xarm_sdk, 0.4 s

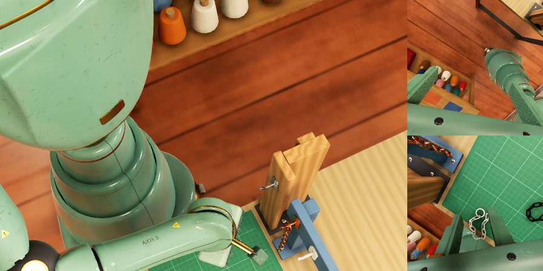R 454 0 85, 7 22 -97, 41 -89 -17, 38. L 291 422 422, 0 0 -100, 0 -100 0, 110. Base. Camera 629 -251 1306, -28 28 -92, 72 69 -1
right.set_servo_cartesian([454.1, -0.1, 84.6, -169.9, -9.1, 23.2])
right.set_gripper_position(294)
left.set_servo_cartesian([291.3, 421.5, 421.8, -179.9, 0.0, 0.0])
left.set_gripper_position(850)
base.move(0.0, 0.0, 0.0)

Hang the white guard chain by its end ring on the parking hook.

right.set_servo_cartesian([451.1, 3.0, 48.9, -177.4, -1.5, 15.6])
left.set_servo_cartesian([291.4, 421.7, 421.7, -180.0, 0.0, 0.0])
base.move(0.1, 0.1, 0.0)
